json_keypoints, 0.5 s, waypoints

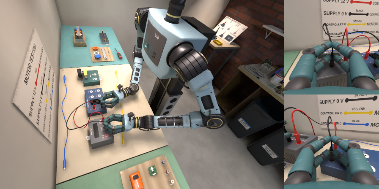R 373 49 84, 95 30 1, 30 -95 0, 0, tips 19 -8 133, 19 6 133, -19 9 131, -19 -11 130. L 381 208 115, 98 -20 1, -20 -98 -1, 0, tips 18 6 132, 19 -7 132, -19 -9 130, -19 12 131. Base. Camera 422 521 703, -36 -57 -74, -92 35 18
{"right": {"points": [258.7, 13.2, 83.5, 370.2, 58.6, 84.2, 376.2, 39.5, 84.3], "thumb": [18.8, -8.2, 132.5], "index": [18.6, 5.8, 132.5], "middle": [-18.6, 9.4, 130.9], "ring": [-18.6, -10.8, 130.4]}, "left": {"points": [263.4, 233.0, 113.8, 378.9, 198.7, 114.8, 382.9, 218.3, 114.9], "thumb": [18.3, 6.4, 131.6], "index": [18.6, -6.5, 132.4], "middle": [-18.6, -8.6, 130.2], "ring": [-18.6, 11.7, 130.7]}, "base": [0.0, 0.0, 0.000]}

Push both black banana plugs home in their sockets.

{"right": {"points": [259.0, 13.5, 85.8, 370.4, 59.1, 86.0, 376.5, 40.0, 86.0], "thumb": [18.8, 26.8, 106.4], "index": [18.6, -39.9, 88.1], "middle": [-18.6, -34.8, 92.0], "ring": [-18.6, 31.7, 94.4]}, "left": {"points": [264.4, 233.1, 115.8, 379.7, 198.6, 116.0, 383.8, 218.1, 116.1], "thumb": [18.3, -25.7, 107.4], "index": [18.6, 38.2, 89.1], "middle": [-18.6, 32.2, 94.2], "ring": [-18.6, -31.8, 93.9]}, "base": [-0.2, 0.1, 0.000]}
